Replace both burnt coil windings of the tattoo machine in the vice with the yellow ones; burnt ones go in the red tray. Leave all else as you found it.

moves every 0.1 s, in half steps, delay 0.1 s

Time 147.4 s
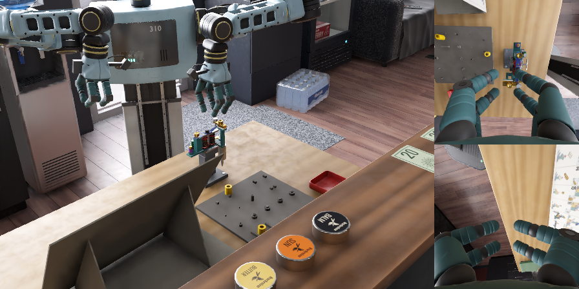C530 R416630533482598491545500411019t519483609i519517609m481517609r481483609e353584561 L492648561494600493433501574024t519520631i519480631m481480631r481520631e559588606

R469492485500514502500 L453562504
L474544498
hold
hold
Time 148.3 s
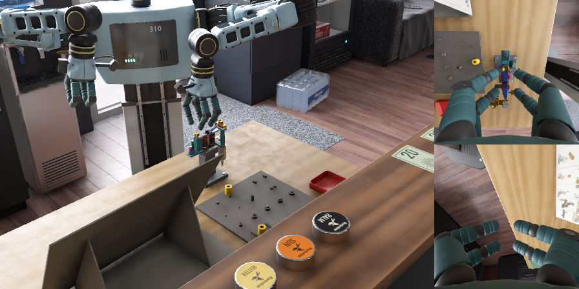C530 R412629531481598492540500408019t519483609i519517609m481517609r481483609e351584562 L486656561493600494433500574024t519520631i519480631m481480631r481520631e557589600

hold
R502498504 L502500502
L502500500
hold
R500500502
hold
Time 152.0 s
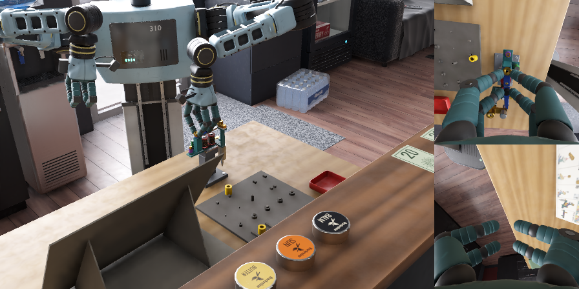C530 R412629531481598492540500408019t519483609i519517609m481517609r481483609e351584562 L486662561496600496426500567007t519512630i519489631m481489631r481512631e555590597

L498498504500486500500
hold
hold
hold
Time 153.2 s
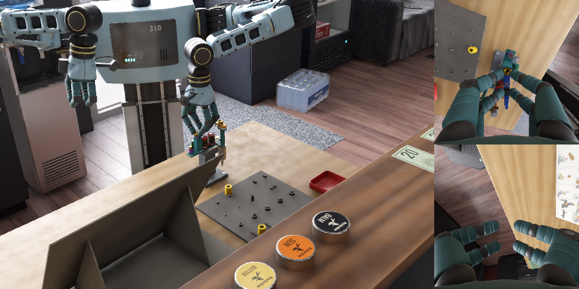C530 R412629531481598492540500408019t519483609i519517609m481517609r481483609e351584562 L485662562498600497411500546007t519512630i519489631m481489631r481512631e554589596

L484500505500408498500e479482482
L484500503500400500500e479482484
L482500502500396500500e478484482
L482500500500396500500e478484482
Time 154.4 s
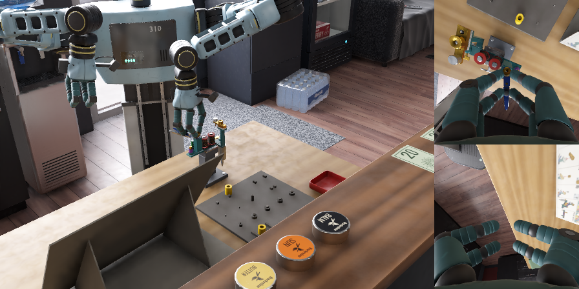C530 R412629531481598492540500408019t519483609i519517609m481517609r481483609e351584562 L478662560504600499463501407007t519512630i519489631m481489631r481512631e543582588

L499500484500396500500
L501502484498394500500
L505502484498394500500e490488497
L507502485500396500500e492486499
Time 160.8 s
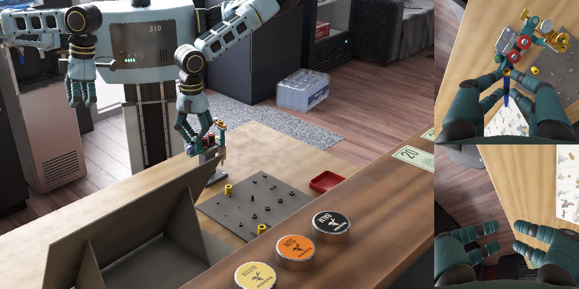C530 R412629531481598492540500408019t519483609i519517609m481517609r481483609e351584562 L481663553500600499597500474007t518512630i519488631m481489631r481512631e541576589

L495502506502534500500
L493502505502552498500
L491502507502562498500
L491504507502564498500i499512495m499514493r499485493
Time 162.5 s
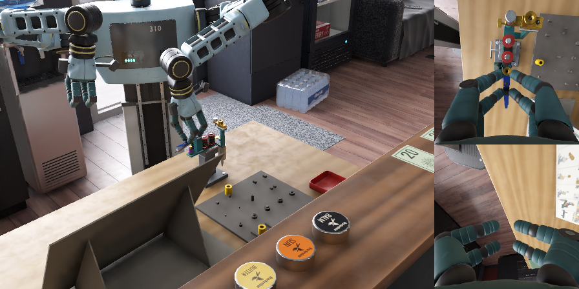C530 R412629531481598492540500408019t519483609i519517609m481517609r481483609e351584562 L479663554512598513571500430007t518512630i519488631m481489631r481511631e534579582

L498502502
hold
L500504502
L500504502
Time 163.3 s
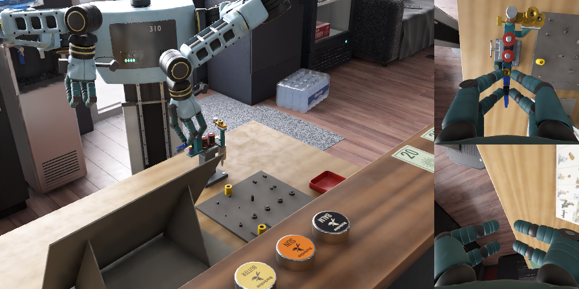C530 R412629531481598492540500408019t519483609i519517609m481517609r481483609e351584562 L479664554512598512571500430008t518512630i519488631m481489631r481511631e533579582

Lt501495499i499511496m499512495r499487494
Lt501496499i499508497m499510496r499489495
Li499508497m499510496r499489495
Lt500495498i499509497m499511496r499489495
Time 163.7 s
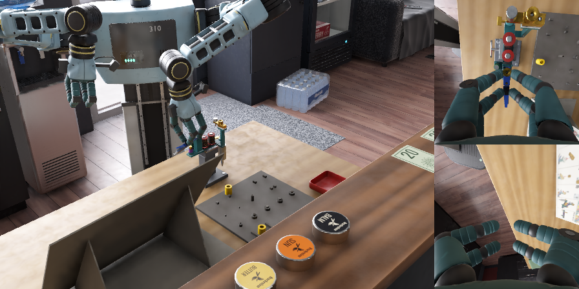C530 R412629531481598492540500408019t519483609i519517609m481517609r481483609e351584562 L479664554512598512571500430008t519513631i519488631m481489631r481512631e533579582

Li499508497m499510496r499489495
hold
hold
L504500500500488500500
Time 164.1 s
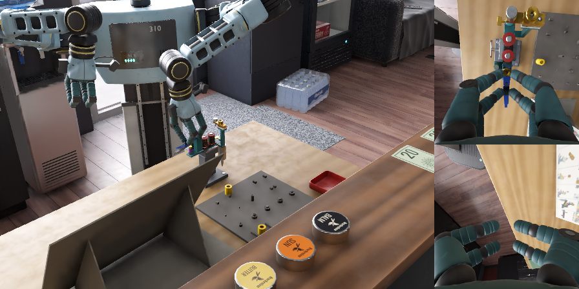C530 R412629531481598492540500408019t519483609i519517609m481517609r481483609e351584562 L479664554512598513571500430008t519512631i519488631m481488631r481511631e533579582

L504500498500476500500
L508500497500460500500
L510500497500448500500e505494507
L512498497500440500500i499509496m499511495r499489495
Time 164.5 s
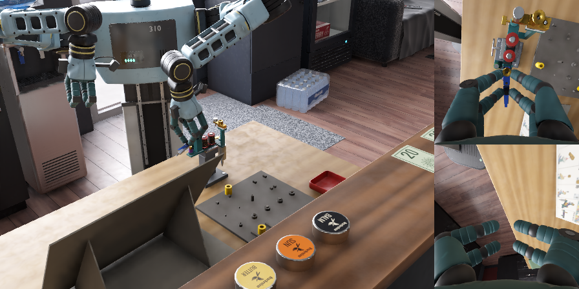C530 R412629531481598492540500408019t519483609i519517609m481517609r481483609e351584562 L479664553510598515583500444008t519512631i519488631m481488631r481511631e534579582

L512498497500438500500t500494498i499511495m499513494r499488494
L512500499500444500500t500493498i499512495m499514494r499486494
L510500499500456500500i499513495m499514494r499486494
L506500501500472500500i499512495m499514494r499486494
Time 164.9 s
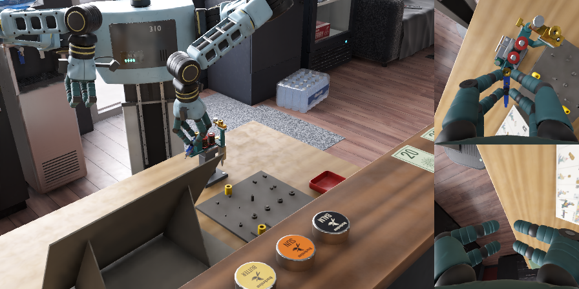C530 R412629531481598492540500408019t519483609i519517609m481517609r481483609e351584562 L481664552505598517596500473008t519512631i519488631m481489631r481511631e535578584

Li499513495m499514494r499486494
Li499513495m499514494r499486494
hold
hold
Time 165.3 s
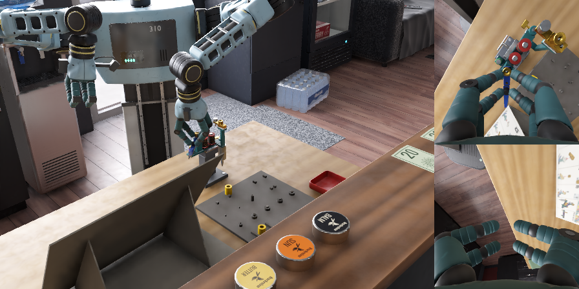C530 R412629531481598492540500408019t519483609i519517609m481517609r481483609e351584562 L481664552504598517598500479008t518512631i519489631m481489631r481511631e536578584

Lt500495498i499508497m499510496r499490496
Li499508497m499510496r499490496
Li499508497m499510496r499490496
Li499509496m499510495
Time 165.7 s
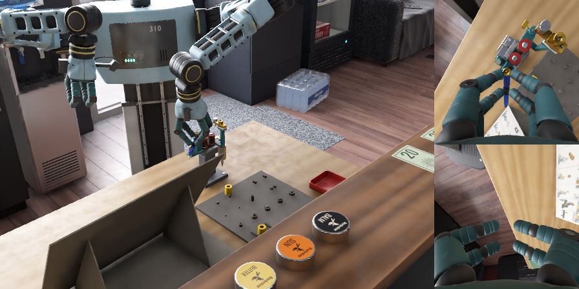C530 R412629531481598492540500408019t519483609i519517609m481517609r481483609e351584562 L481664552504598518598500479008t518512631i519488631m481488631r481511631e536578584

hold
hold
hold
hold
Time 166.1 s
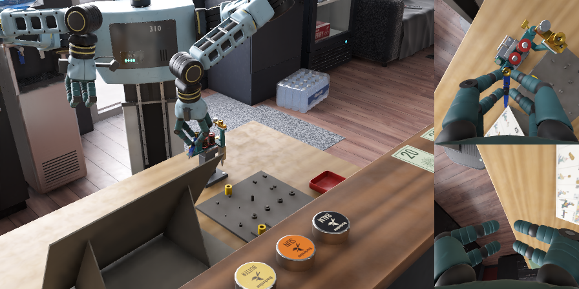C530 R412629531481598492540500408019t519483609i519517609m481517609r481483609e351584562 L481664552504598518598500479008t518512631i519488631m481488630r481511631e536578584

L500500504500508500500
L498500504500516500500
L495500506500530500500
L493500505500540500500
L491500507500546500500
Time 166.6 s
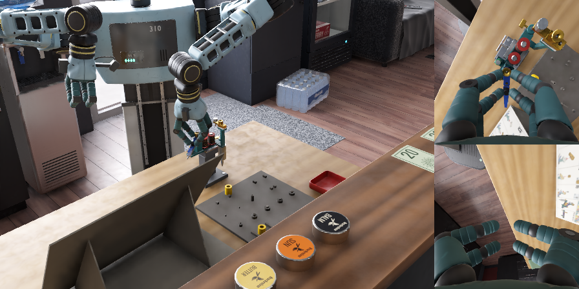C530 R412629531481598492540500408019t519483609i519517609m481517609r481483609e351584562 L481664552506598517595500469008t518512631i519488631m481488630r481511631e535578583

L491500507500548500500i499510496m499511496r499489496
L491500507498548500500t501494498i499511496m499512496r499488495
L493500509498548500500t501493497i499512495m499513495r499487494
L495500510500542500500t500495498i499509497m499510496r499490496
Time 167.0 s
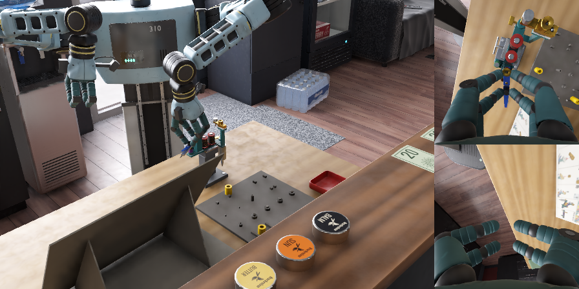C530 R412629531481598492540500408019t519483609i519517609m481517609r481483609e351584562 L480664553510598515585500448008t518512631i519488631m481488631r481511631e534579582

L495500508500534500500i499509497m499510496r499490496
L497498506i499510496m499511495r499489495
L500496504500510502500t500493498i499512495m499513495r499487495
L502494504t500495498i499509496m499510496r499490496
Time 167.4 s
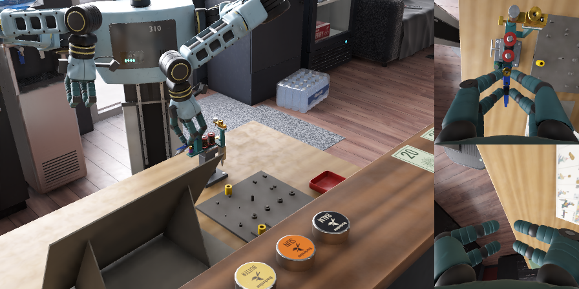C530 R412629531481598492540500408019t519483609i519517609m481517609r481483609e351584562 L479664554513598513573500431008t518512631i519488631m481488631r481511631e533579582

L502494502i499509496m499510496r499490496
L502494502i499509496m499510496r499490496
Li499509496m499510496r499490496
hold
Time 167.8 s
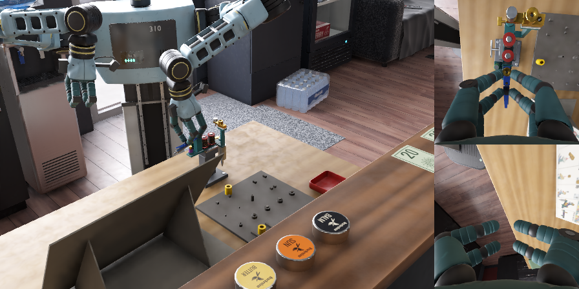C530 R412629531481598492540500408019t519483609i519517609m481517609r481483609e351584562 L479663554512598513572500430008t518512631i519488631m481488631r481511631e533579582

hold
hold
Li499508497m499510496r499490496
hold
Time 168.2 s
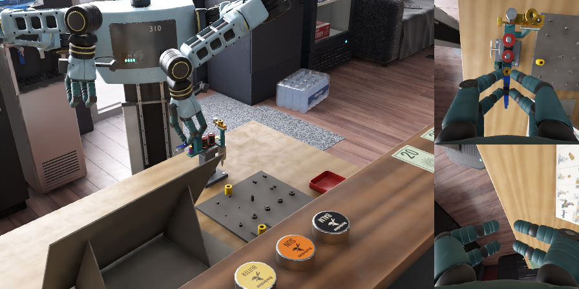C530 R412629531481598492540500408019t519483609i519517609m481517609r481483609e351584562 L479663554512598513572500430008t518512631i519488631m481488631r481511631e533579582

hold
L500500504498500502500t501496499i499507498m499508497r499492497
L500500504494500503500t501497499i499505498m499507497r499493497
L502500504489500507500i499505499m499506498r499494498
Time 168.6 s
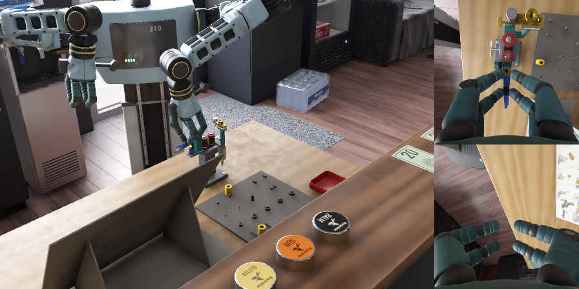C530 R412629531481598492540500408019t519483609i519517609m481517609r481483609e351584562 L479663554511599513572500430008t519512631i519488631m481488631r481512631e534579582

L502500504487500511500t500498499i499504498m499506498r499495498
L504498504487500513500i499505498m499506498r499494498
L504498504489500513500i499505498m499506498r499494498
L504498504491500509500i499505499m499506498r499494498
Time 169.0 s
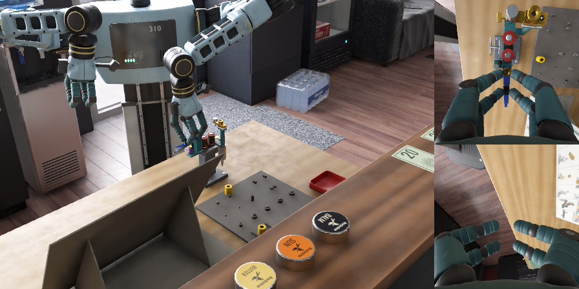C530 R412629531481598492540500408019t519483609i519517609m481517609r481483609e351584562 L479663554506600506572500430009t519513631i519488631m481488631r481512631e538579585

L502500504
L504500504496500504500
hold
L503500506i499505498m499506498r499495498
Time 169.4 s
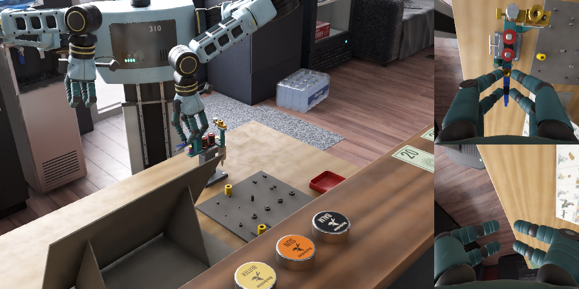C530 R412629531481598492540500408019t519483609i519517609m481517609r481483609e351584562 L479663554503600502572500430009t519513631i519487632m481488631r481512631e540579587

L503500506498500502500i499505498m499505498r499495498
Li499505498m499505498r499495498
Li499504498m499505498r499495498
hold
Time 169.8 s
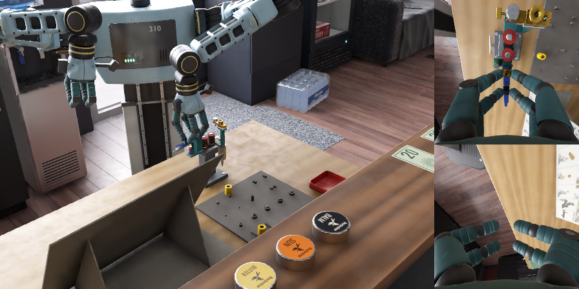C530 R412629531481598492540500408019t519483609i519517609m481517609r481483609e351584562 L479663554502600501572500430010t519513631i519488631m481488631r481512631e540579587

hold
hold
hold
hold
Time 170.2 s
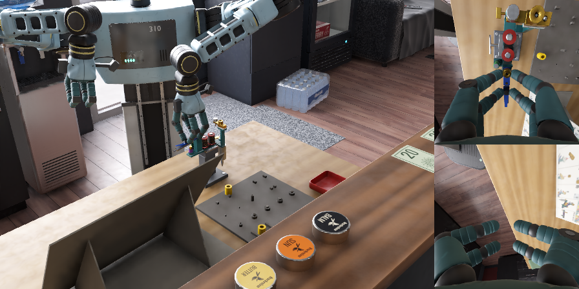C530 R412629531481598492540500408019t519483609i519517609m481517609r481483609e351584562 L479663554502600501572500430010t519513631i519487631m481488631r481512631e541579587

hold
L502500502
L500500502
hold
L500500502
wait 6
Lt500496499i499506498m499507497r499493497
L500498502i499507498m499508497
L502498500500492500500i499507498m499508497r499492497
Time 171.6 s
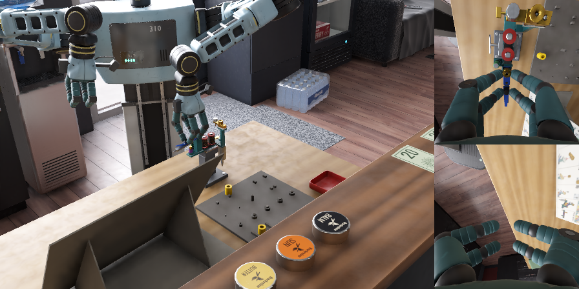C530 R412629531481598492540500408019t519483609i519517609m481517609r481483609e351584562 L479664554502600502572500430009t519513631i519488631m481488631r481512631e540579587

L502498498500482500500t500496499i499507498m499508497
L504500498500468500500i499507498e496492502
L506500497500458500500
L508500497500450500500
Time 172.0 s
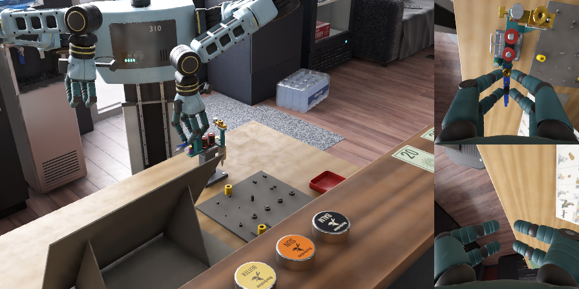C530 R412629531481598492540500408019t519483609i519517609m481517609r481483609e351584562 L479663554502600502579500439009t519513631i519488631m481488631r481512631e540578587

L508500497500446500500
L510500497500446500500
L510500499498446500500
L508498501498454500500
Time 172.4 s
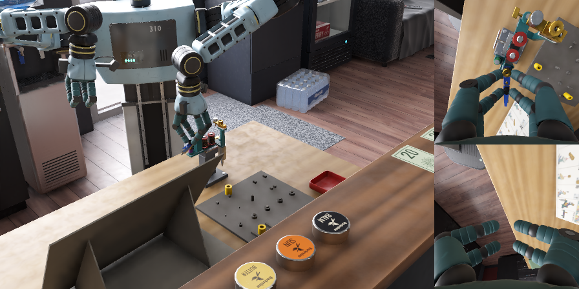C530 R412629531481598492540500408019t519483609i519517609m481517609r481483609e351584562 L480664553501600503592500461009t518513631i519488631m481488631r481512631e540577588

L506498501500464500500t500495498i499509496m499509496
L504500502500478500500i499510496m499510496r499491496
Lt500496499i499507497m499508497r499493497
L500500504500504500500i499507497
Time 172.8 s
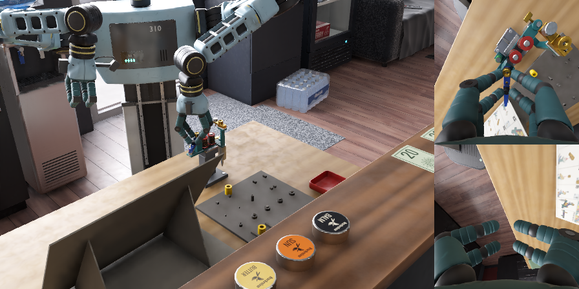C530 R412629531481598492540500408019t519483609i519517609m481517609r481483609e351584562 L482664552501600502598500482008t518513631i519488631m481488631r481512631e540576589

L498500504500518500500i499507497r499493497
L496500504500532500500i499507497m499507497r499492497
L493500505500542500500
L492500505500550500500
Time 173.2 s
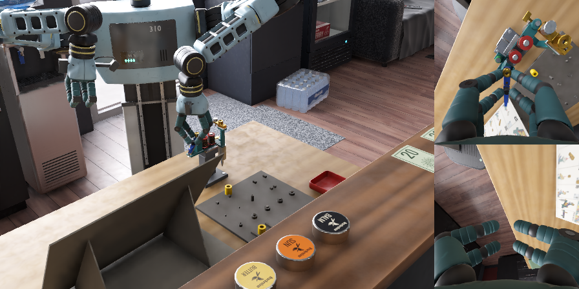C530 R412629531481598492540500408019t519483609i519517609m481517609r481483609e351584562 L481664553501600502596500473009t518513631i519488631m481488631r481512631e540577588

L491498507500552500500
L491498507500554502500t501495498i499508497m499508497r499492497
L493500507500552502500t501496498i499507497m499507497r499493497
L493500507500546502500i499508497m499508497r499492497
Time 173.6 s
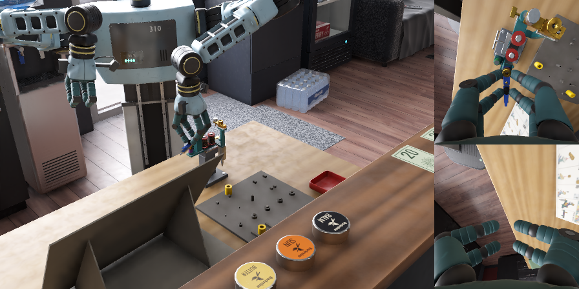C530 R412629531481598492540500408019t519483609i519517609m481517609r481483609e351584562 L480664553501600502584500446009t519513631i519488631m481488631r481512631e540578587

L495498508498536500500t500495498i499509497m499509497r499491497e496500498
L497496506498524500500t500496499i499508497m499508497r499492497e496496500
Li499507497m499507497r499493497
L500494504i499507497m499507497r499493497
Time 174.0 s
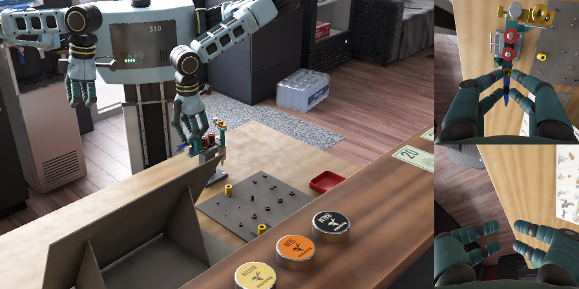C530 R412629531481598492540500408019t519483609i519517609m481517609r481483609e351584562 L479663554501600502572500431009t519513631i519488631m481489631r481512631e540578587

L500494502t500495498i499508497m499508497r499492497
L500494502i499509497m499509497r499491497
Lt500494497i499510496m499509496r499490496
Li499511496m499510496r499490496
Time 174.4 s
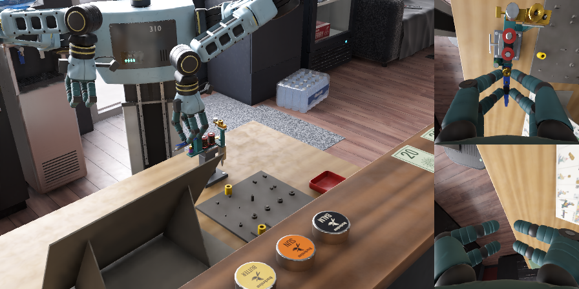C530 R412629531481598492540500408019t519483609i519517609m481517609r481483609e351584562 L479663554501600501572500430009t519513631i519488631m481489631r481512631e540578587

Lt500494498i499511496m499510496r499490496
Li499511496m499510496r499490496
Li499511496m499510496r499490496
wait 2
L500500502509500491500
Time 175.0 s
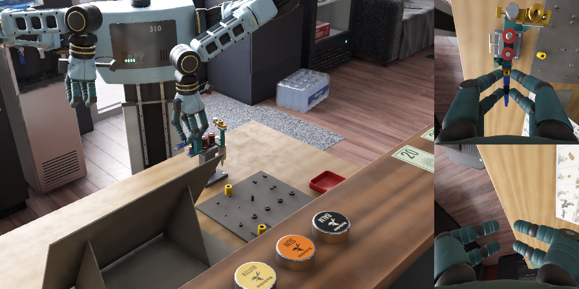C530 R412629531481598492540500408019t519483609i519517609m481517609r481483609e351584562 L479663554501600501572500430008t519512631i519488632m481489631r481512631e540578587

L500504500516500483500
L498504500522500478500
L498504500522500480500t500496498i499508496m500507497r500492497
L498502502515500485500t500499500i500503499m500502499r500497499
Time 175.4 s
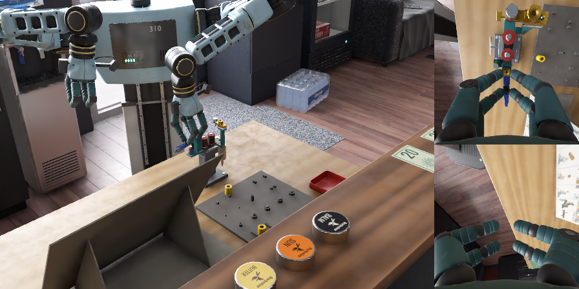C530 R412629531481598492540500408019t519483609i519517609m481517609r481483609e351584562 L479664554508599508572500430008t519512631i519488632m481489631r481512631e536578584

Lt500501500i500499500m500499500r500501500
Lt500503500i500497500m500497500r500504500
Lt500505500i500495500m500495500r500505500
Lt500509500i500491500m500491500r500509500
